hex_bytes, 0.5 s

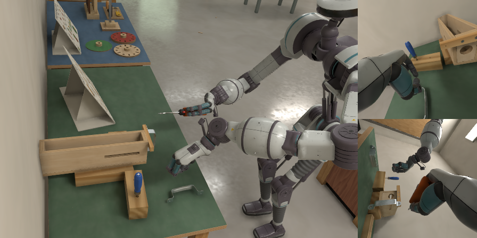R 158 889 1256, -91 14 -38, 26 -52 -82, 36, tips 26 31 154, 30 88 155, 5 86 154. L 114 968 934, -21 98 1, 77 16 62, 0, tips 24 -46 134, 27 -71 135, 9 -54 92. Base. Camera 1888, 8 60 80, 99 -13 0

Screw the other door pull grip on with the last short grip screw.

800800800800800800D448008008008008008008008008006FC97D8588A58513ABFFF800800800800800800800800800800800800
